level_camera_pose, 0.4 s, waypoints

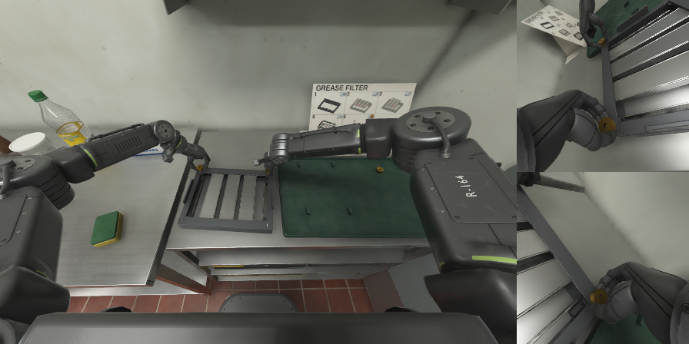R 45 523 436, 3 99 -12, -19 12 97, 20, tips 14 24 104, 20 57 105, 5 57 104, -8 33 49, -18 34 44. L -235 522 454, -12 99 -4, -91 -12 -39, 20, tips 14 -24 104, 20 -57 105, 5 -56 104, -8 -34 49, -18 -33 44. Base. Head 0 50. Camera 574, 0 77 64, 100 0 0
R511631359503599488481512597020t500500500i500500500m500500500r500500500l500500500 L441630363488599496409488461020t500500500i500500500m500500500r500500500l500500500 B500500500 E500500

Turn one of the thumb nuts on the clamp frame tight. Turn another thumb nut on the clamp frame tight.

R512631359497599490532510594006t500503499i500498500m500498500r500501499 L442631363490599501401489512005t499496499i500502500m500502500r500499499l500499499
